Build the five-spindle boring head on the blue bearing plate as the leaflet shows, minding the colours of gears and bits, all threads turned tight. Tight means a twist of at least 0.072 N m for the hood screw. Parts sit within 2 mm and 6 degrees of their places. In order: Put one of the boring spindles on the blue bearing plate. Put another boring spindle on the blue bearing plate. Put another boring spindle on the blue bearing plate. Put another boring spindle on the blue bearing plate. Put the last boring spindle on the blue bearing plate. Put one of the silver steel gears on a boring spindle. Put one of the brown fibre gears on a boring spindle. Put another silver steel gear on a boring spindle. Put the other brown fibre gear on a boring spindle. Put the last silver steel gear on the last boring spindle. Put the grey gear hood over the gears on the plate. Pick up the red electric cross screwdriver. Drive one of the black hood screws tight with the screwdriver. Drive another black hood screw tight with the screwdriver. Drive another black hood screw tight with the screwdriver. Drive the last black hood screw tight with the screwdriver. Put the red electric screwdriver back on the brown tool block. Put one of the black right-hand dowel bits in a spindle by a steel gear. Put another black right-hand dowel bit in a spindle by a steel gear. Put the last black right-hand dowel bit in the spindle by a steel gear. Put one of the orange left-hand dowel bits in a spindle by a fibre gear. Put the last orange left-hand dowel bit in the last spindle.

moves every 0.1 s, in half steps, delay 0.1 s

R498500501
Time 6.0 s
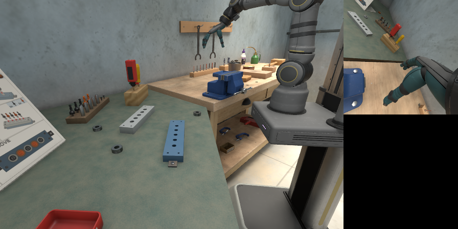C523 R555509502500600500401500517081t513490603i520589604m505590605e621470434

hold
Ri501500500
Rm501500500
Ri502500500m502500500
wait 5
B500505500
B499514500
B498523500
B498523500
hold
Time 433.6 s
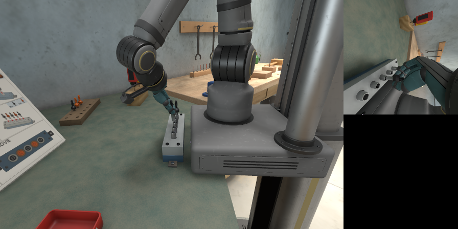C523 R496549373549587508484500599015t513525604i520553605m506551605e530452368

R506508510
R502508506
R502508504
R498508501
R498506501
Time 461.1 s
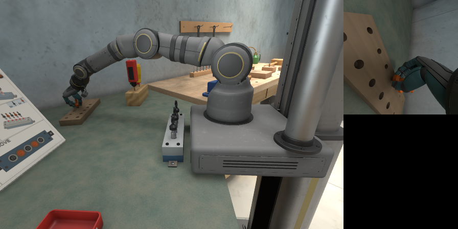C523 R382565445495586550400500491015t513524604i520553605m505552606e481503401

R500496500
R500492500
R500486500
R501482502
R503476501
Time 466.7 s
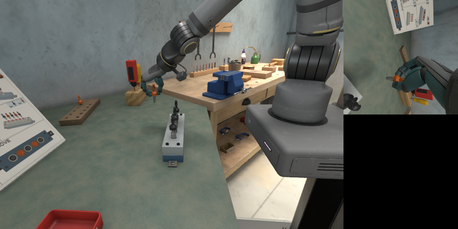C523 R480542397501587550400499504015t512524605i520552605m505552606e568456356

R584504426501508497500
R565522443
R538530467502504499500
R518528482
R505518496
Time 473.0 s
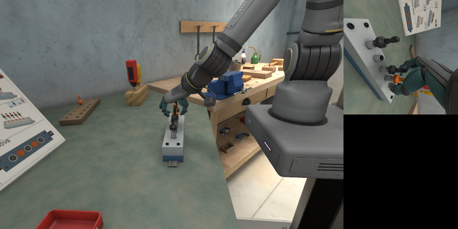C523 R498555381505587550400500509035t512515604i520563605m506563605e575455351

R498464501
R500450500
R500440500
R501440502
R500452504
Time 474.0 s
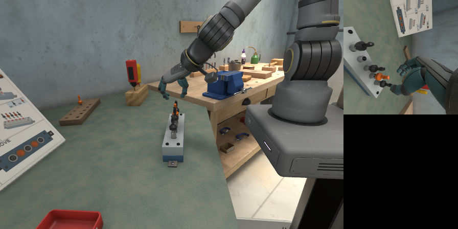C523 R499540382505587550400500509035t512515604i520563605m506563605e583451376

hold
B501501500
B506507500
B514518500
B520526500
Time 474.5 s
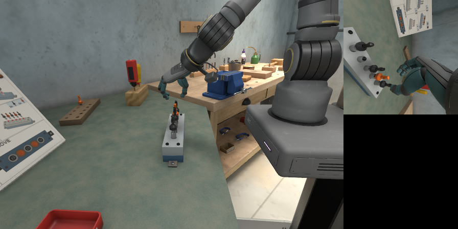C523 R498540381504587550400500509035t512515604i520563605m506563605e582451376

B519525500
B511515500
R502498506 B509504500
B518496500
B534491500
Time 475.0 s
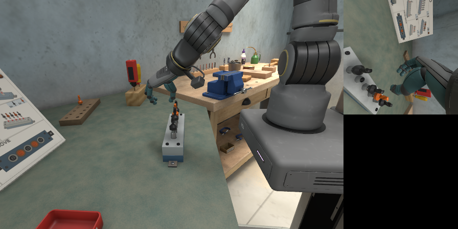C523 R490540372505586550400500509035t512515604i520563605m506563605e574451368

B547489500
B556487500
B560486501
B560486501
B554488501
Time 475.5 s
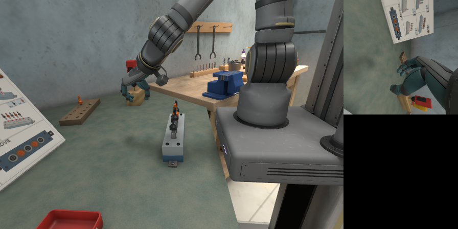C523 R467540380505587550400500509035t512515604i520563605m506563605e552451375

B543490500
B529493500
hold
hold
hold
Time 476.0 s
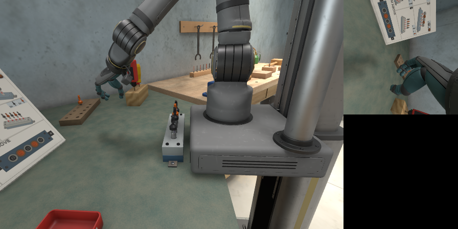C523 R448540387505587550400500509035t512515604i520563605m506563605e533451382

hold
hold
hold
hold
R492500507
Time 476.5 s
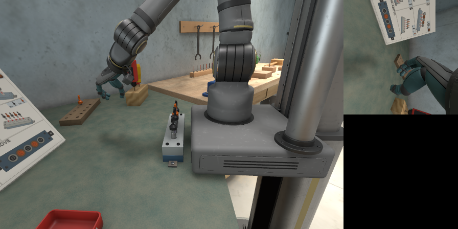C523 R449540387504587550400500509035t512515604i520563605m506563605e534451382

R482502518
R465506536501498502500
R448508554499496503500
R428508573500494504500
R411510588500492504500
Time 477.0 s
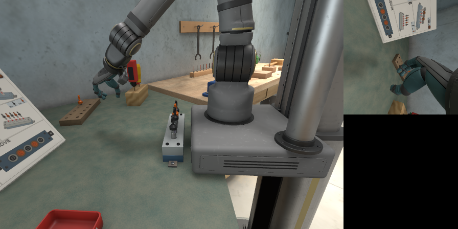C523 R443541393503587550400499508035t512515604i520563605m506563605e531451373

R401514601500492506500
R397518607500490506500
R396518610499490507500
R395516608499490507500
R395514608499492507500
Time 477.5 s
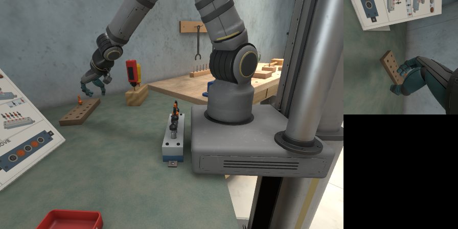C523 R421544415497586550400496502035t512515604i520563605m506563605e510459366

R395512608499492507500
R395512608500490506500
R395512608499490509500
R396512605499490509500
R401512601499492509500
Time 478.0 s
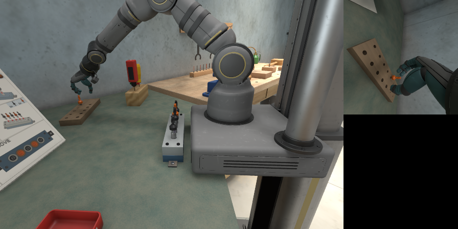C523 R398548438491586550400492495035t512515604i520563605m506563605e495471392

R414514591499492509500
R432518576
R456522551
R475522530
R490514513
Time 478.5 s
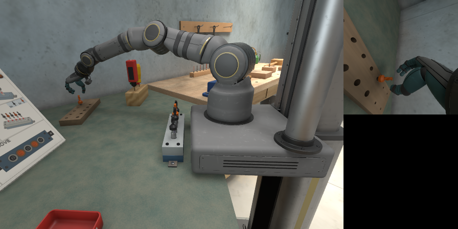C523 R382553455486586548401489491035t512515604i520563605m506563605e487498409

hold
hold
hold
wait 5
R501498497
hold
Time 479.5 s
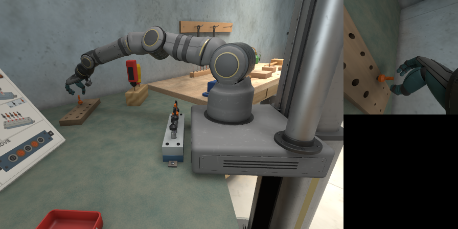C523 R381554456485586549401488491035t512515604i520563605m506563605e486502410

hold
hold
R501510502t500502501i500498500m500498500
R501522502t501503500
R500542500t501510499i500495499m499495499
R500552500t500502500i500499500m500499500
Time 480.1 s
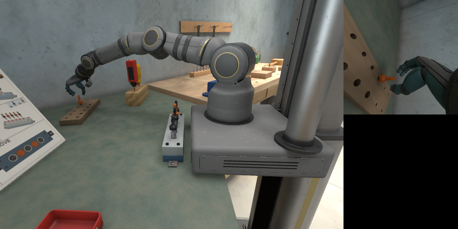C523 R381555455485586549401488491032t513517604i520562605m506561605e486502410

R500552500t500499500
R500540500
R500522500m500501500
R502510499
hold
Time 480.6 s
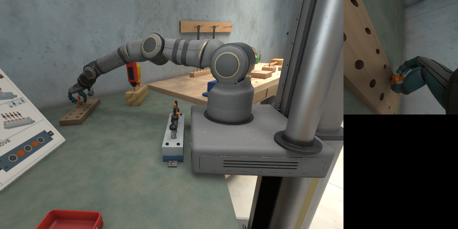C523 R381565455485586549401488491029t513518604i520560605m506560605e485507410

hold
hold
Rt500502500i500497500m500497500
Rt500504500i500495500m500495500
Ri500495500m500495500
Rt500504500i500495500m500495500
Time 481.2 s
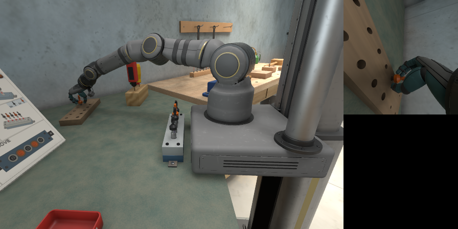C523 R381565455485586549401488491024t513521604i520557605m506557605e485507410

Rt500503500i500495500m500495500
R500500500t500503500i500495500m500495500
Rt500503501i500498500m500500499
Rt500501500i500498499m500499499
Rt500505499i499497499m500497499
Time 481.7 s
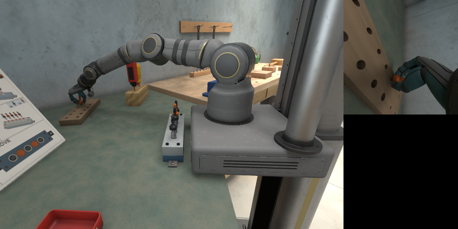C523 R381565455485586549401488491017t513523605i520553606m506554605e485507410

Rt500507498i499495499m500495499
hold
Rt501508498i500494499m499494499
Rm499494498
hold
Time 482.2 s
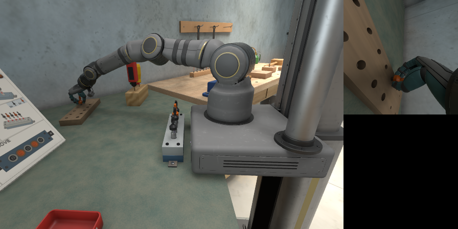C523 R381565455485586549401488491015t513524604i520552606m505552606e485507409

Ri499495498m500495498
hold
hold
R501496502
R501492502
R500486500
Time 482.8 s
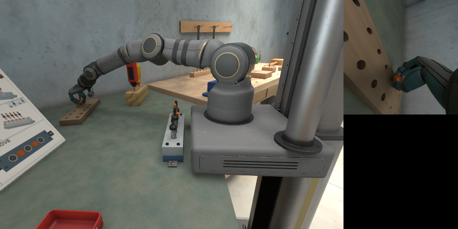C523 R381565455485586549401488491015t513524605i521551605m505552606e485507409

R500480500t500506499i499497499m500497499
R502476499
R500472500
R500468500t500507498
R500464500t500508498i499496499m500496499
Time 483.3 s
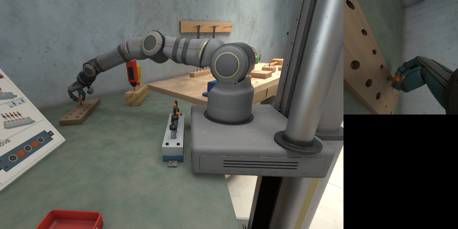C523 R381561455485586549401488491015t513524605i520551605m505552606e485505410

R500466500m500496498
R500468500t500506498i499497499
R500474500m500497498
R500482500m500497499
R500490500
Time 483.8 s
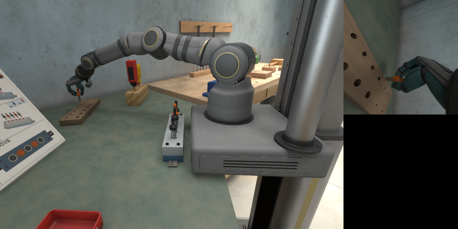C523 R381555455485586549401488491015t513523604i520551605m505552605e486502410

hold
hold
hold
B497501500
B486503500
B471507500
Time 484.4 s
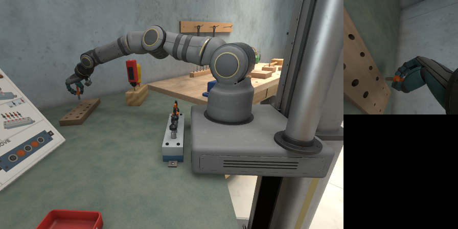C523 R381554455485586549401488491016t513524604i520551605m506552605e486502409

R508492499 B456510500
B446512500
B441513501
B441514501
B446513500
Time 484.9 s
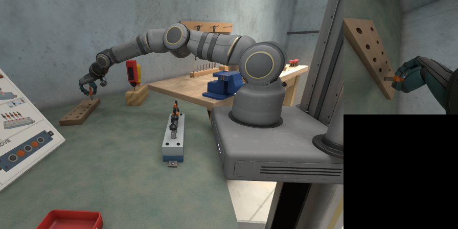C523 R402553448485586549401488491016t513524604i520551605m506552605e507501402

B456510500
B470507500
B485503500
B491494500
B487482502
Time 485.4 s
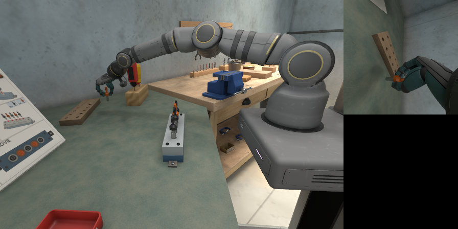C523 R421553441485586549401488491016t513524604i520551605m506552605e526501396

B481474502
B481474502
B488484501
hold
hold
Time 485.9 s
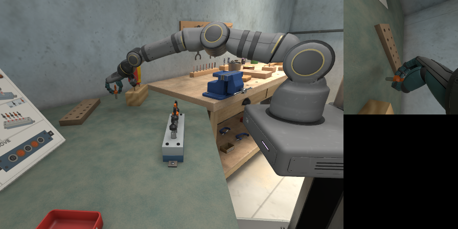C523 R429553450485586548401488491016t513524604i520551605m506552605e534501405

hold
hold
R503490497
R505482485
R514474460500504500500
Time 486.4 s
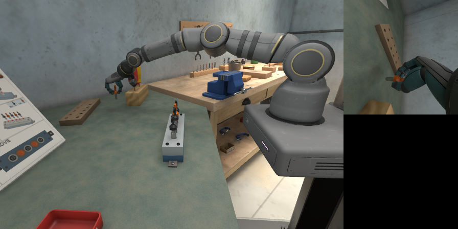C523 R429553450485586549401488490016t513524604i520551605m506552605e534501404

R524476432500508500500
R537480400500512500500
R548486381499516498500t499508498
R556488367499518498500m500496499
R560488363499518498500t500509497i500496499
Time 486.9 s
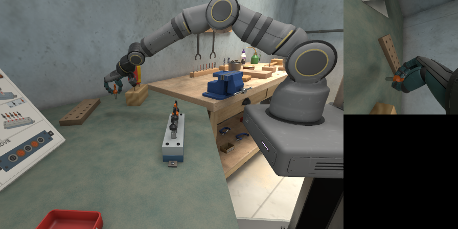C523 R434549434488586550401488496015t513524604i520551605m506552605e536482392

R565486363500518500500t500509498
R571486367500518500500m499495498
R581488371500520500500t501508498
R591490378501520497500
R601490387501520497500
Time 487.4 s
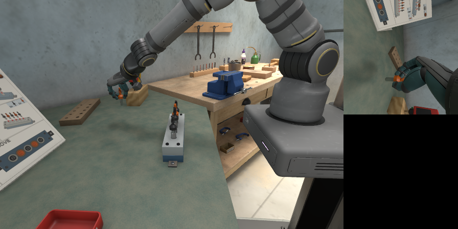C523 R447546407493586550401487508015t512524604i520551605m505552606e544469360

R607490393501518497500
R616490403502518499500e590458472
R621492409501518497500
R621490416501518497500
R619492421501518497500
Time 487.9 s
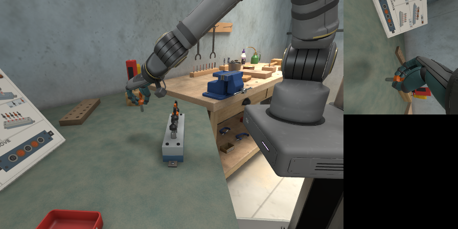C523 R471544383500586551403487522015t513524604i520551605m505552606e563460349

R606498431501516497500
R589506442501514497500
R559512460
R534516477
R513514490
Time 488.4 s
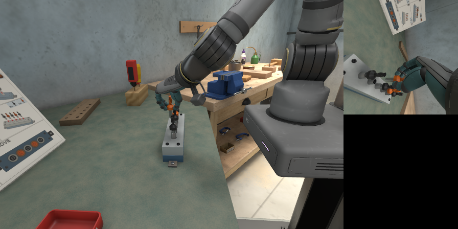C523 R496544367507586550407488534015t513524604i520551605m505552606e575454354

hold
Rt501506499i499498500m500496498
hold
Ri499497499
Ri499496499m500496499
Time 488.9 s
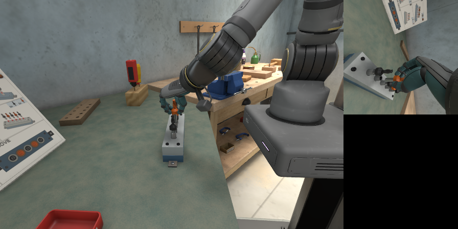C523 R498546365508586550407488534012t513526604i520551606m505551605e575455353

Rt500503499i500497499
Rt499498501i501499500m501500501
Rt499500501i501497500m501497501
Ri500497501m500497501
Rt500503501i500496501m500495501
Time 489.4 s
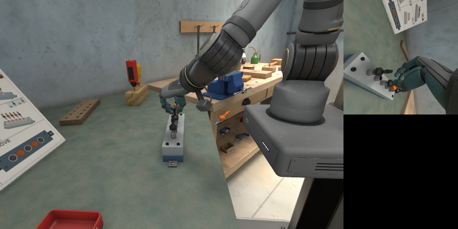C523 R498546365508586550407488534005t513529604i520547605m506547605e575455353

Rt500504500i500496500m500496500
Rt500504500
Rt500505500
Rt500504500
Rt500503499i499498499m499497499
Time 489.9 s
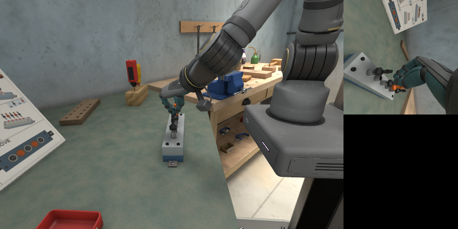C523 R498546365508586550407488534000t513533604i520542605m506542605e575455353

Rt500504498
hold
Rm500498499
R499492503
R499484503
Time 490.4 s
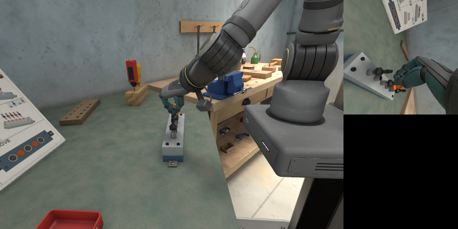C523 R498546365508586550407488534000t513534604i520542605m505541605e575455353

R499464503
R501446502
R501430502
R501428502
R499440503
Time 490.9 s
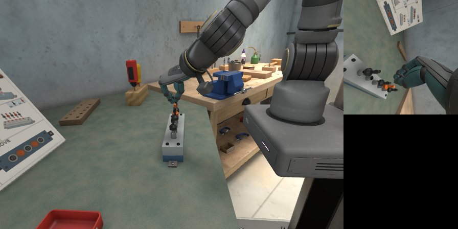C523 R498536365507586550407488534000t513534604i520542605m505541605e578452360

R498458501
R498476501
hold
hold
hold
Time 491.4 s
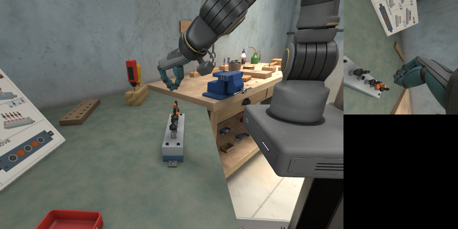C523 R498528365508586550407488534000t513534604i520542605m505541605e581451366

hold
hold
hold
R499502503
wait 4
B497498500
B491494500
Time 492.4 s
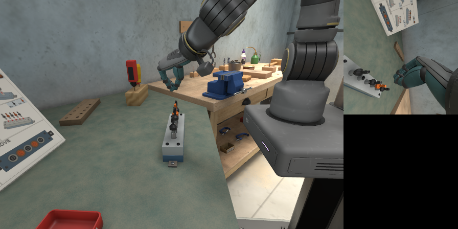C523 R498529365508586550407488534000t513534604i520542605m505541605e580451366

B482489500
B474485500
B466480500
R501498502 B459475500
B452471501
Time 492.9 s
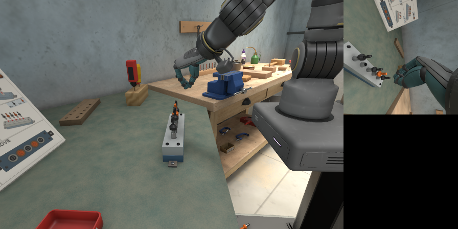C523 R510529371508586550407488534000t513534604i520542605m505541605e591451371

B447468501
B442466501
B439464500
B437462500
B436461500
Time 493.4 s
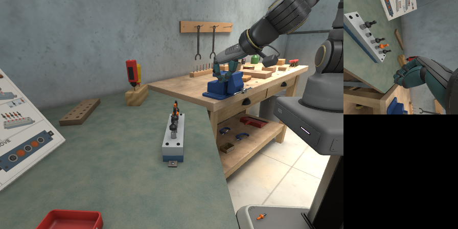C523 R539529385508586550407488534000t513534604i520542605m505541605e619451384

B435461501
B436462501
B439463501
B443465500
B447468500
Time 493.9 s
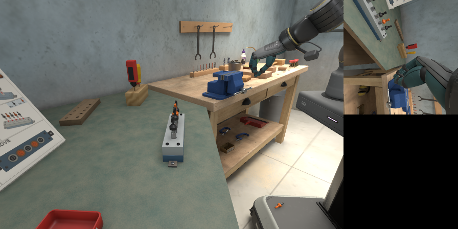C523 R573529401507586550407488534000t513534604i520542605m505541605e653451400

B452472500
B458476501
B466479500
B474484500
B482489500
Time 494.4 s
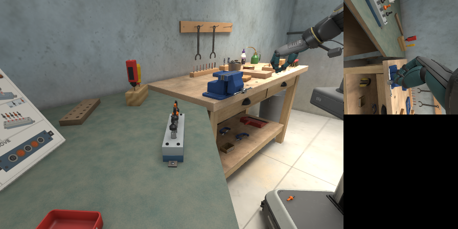C523 R594528411507586550407488534000t513534604i520542605m505541605e677451412

B490494500
hold
hold
hold
hold
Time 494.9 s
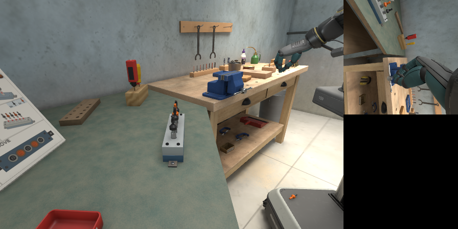C523 R599529414507586550407488534000t513534604i520542605m505541605e682451415

hold
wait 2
R499504503
R499510503e500510500
R499520503e500520500
R498528501e501532502
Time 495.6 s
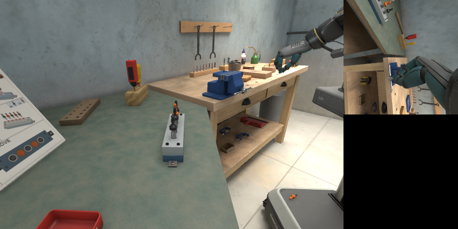C523 R599530414507586550407488534000t513534604i520542605m505541605e682452414

R500536500e501538502
R500544500e500544500
R499552503e499548498
R499558503e498552494
R499560503e498552494
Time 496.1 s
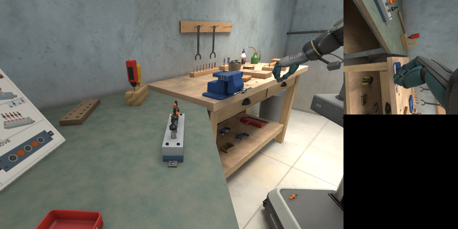C523 R599539413507586550407488534000t513534604i520542605m505541605e682460414

R500554500e499552498
R499552503e499552498
R499550503e500552500
R499552503e500552500
R499550503e500552500
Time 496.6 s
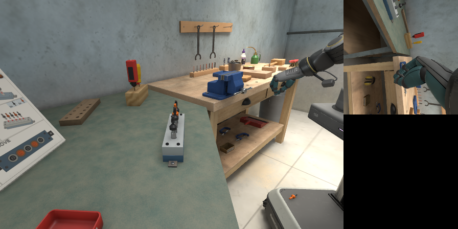C523 R599552414507586550407488534000t513534604i520542605m505541605e681472414

R499552503e500552500
R500552500e500552500
R500552500e500552500
R500552500e500552500
R499550503e501552502
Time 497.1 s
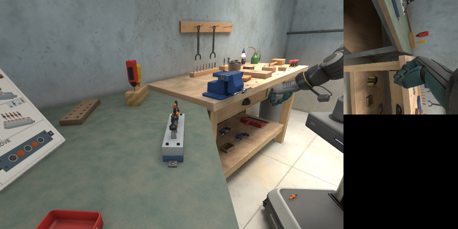C523 R599563413507586550407488534000t513534604i520542605m505541605e681483413

R499552503e500552500
R499550503e500552500
R498550501e500550500
R500548500e501550502
R499550503e500550500
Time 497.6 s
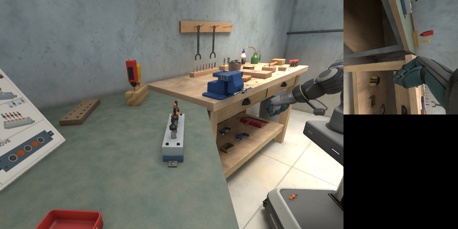C523 R599574414507586550407488534000t513534604i520542605m505541605e682495413

R501550502e500550500
R498550501e500550500
R498550501e500550500
R498548501e500550500
R500548500e501550502
